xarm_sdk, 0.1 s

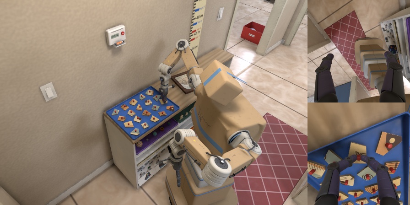R 187 -510 39, 0 0 -100, -2 100 0, 7, tips 0 -12 146, 0 11 146. L 372 165 182, 1 0 -100, 0 -100 0, 126, tips 0 75 146, 0 -74 147. Base. Camera 664 690 1286, -22 -68 -70, -95 30 1
right.set_servo_cartesian([186.6, -509.9, 39.5, -179.9, 0.0, -179.0])
right.set_gripper_position(45)
right.move_thumb(0.0, -11.8, 145.6)
right.move_index(0.0, 11.4, 146.0)
left.set_servo_cartesian([371.5, 164.9, 181.7, 179.9, -0.4, -0.1])
left.set_gripper_position(850)
left.move_thumb(0.0, 74.5, 146.0)
left.move_index(0.0, -74.0, 146.6)
base.move(0.0, 0.0, 0.0)

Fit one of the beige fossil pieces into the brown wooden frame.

right.set_servo_cartesian([187.0, -509.3, 44.6, -179.9, 0.0, -179.0])
right.set_gripper_position(0)
right.move_thumb(0.0, -1.9, 141.3)
right.move_index(0.0, -3.6, 139.7)
left.set_servo_cartesian([371.5, 165.0, 181.7, 179.8, -0.4, -0.1])
base.move(0.1, 0.1, 0.0)
